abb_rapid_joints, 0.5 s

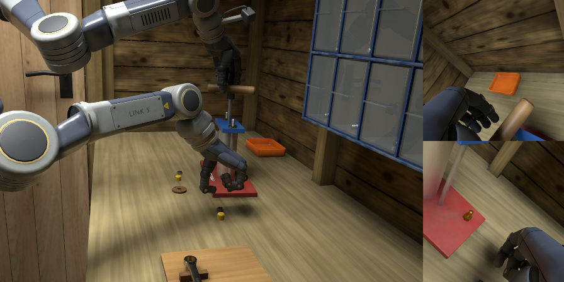R joints 20 41 -61 72 20 -62 30, 593 -67 39, -3 3 -100, 98 18 -2, 14, tips 17 26 107, 18 66 107, 6 44 74, -10 40 66, -22 39 59. L joints -47 73 58 64 -85 -79 45, 632 122 248, 6 0 -100, -60 -80 -4, 44, tips 15 -17 124, 21 -76 125, 4 -76 125, -13 -77 122, -28 -78 109. Torso joints 620. Base. Camera 429 -817 377, 17 95 -27, 99 -16 5
T_ROB_R: MoveAbsJ [20.3,41.3,-60.6,72.4,20.0,-61.9,29.6], vmax, fine, tool0;
T_ROB_R: g_MoveTo 14.0;
T_ROB_R: Set_thumb [16.9,25.7,106.6];
T_ROB_R: Set_index [17.7,65.9,107.5];
T_ROB_R: Set_middle [6.1,43.5,74.4];
T_ROB_R: Set_ring [-10.0,40.1,66.0];
T_ROB_R: Set_little [-21.6,38.9,59.4];
T_ROB_L: MoveAbsJ [-47.3,73.0,58.1,64.5,-85.2,-79.4,45.1], vmax, fine, tool0;
T_ROB_L: g_MoveTo 44.4;
T_ROB_L: Set_thumb [14.7,-16.9,124.2];
T_ROB_L: Set_index [20.7,-76.1,125.3];
T_ROB_L: Set_middle [3.9,-76.4,125.3];
T_ROB_L: Set_ring [-12.8,-76.8,121.8];
T_ROB_L: Set_little [-28.1,-78.5,109.4];
Set_torso [620.4];
Set_base [0.0,0.0,0.0];

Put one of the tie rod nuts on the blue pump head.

T_ROB_R: MoveAbsJ [20.3,41.2,-60.6,72.2,20.0,-61.7,29.6], vmax, fine, tool0;
T_ROB_R: g_MoveTo 13.0;
T_ROB_R: Set_thumb [16.9,27.1,106.0];
T_ROB_R: Set_index [17.6,66.9,107.3];
T_ROB_R: Set_middle [6.2,43.5,74.6];
T_ROB_R: Set_ring [-10.0,40.1,65.6];
T_ROB_R: Set_little [-21.4,38.9,59.5];
T_ROB_L: MoveAbsJ [-56.5,68.4,59.4,79.4,-84.4,-81.7,40.0], vmax, fine, tool0;
T_ROB_L: g_MoveTo 44.2;
T_ROB_L: Set_thumb [14.7,-17.0,124.2];
T_ROB_L: Set_index [20.7,-76.4,125.4];
T_ROB_L: Set_middle [4.0,-76.5,125.2];
T_ROB_L: Set_ring [-12.7,-76.7,121.7];
T_ROB_L: Set_little [-28.0,-78.7,109.4];
Set_torso [621.7];
